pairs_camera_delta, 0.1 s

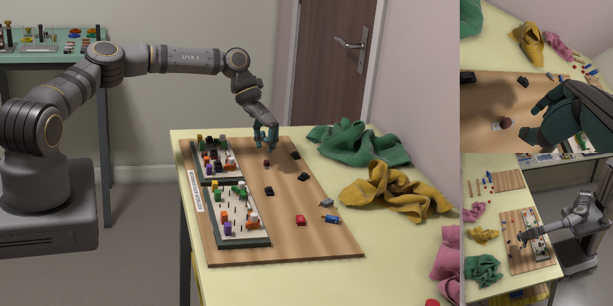R 86 -16 1469, -4 91 42, 67 33 -66, 13, tips 13 21 104, 13 57 105, 6 36 63. Base. Camera 676, 4 -90 -43

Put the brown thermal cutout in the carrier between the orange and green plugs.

position x=+1 y=+13 z=+17 rotation rx=+0.1 ry=+7.3 rz=+3.3 grip=+1 thumb thumb_x=+0 thumb_y=+0 thumb_z=+0 index index_x=+0 index_y=+0 index_z=+0 middle middle_x=+0 middle_y=+1 middle_z=+0 | base forward=+0 left=+0 turn_left=+0.0
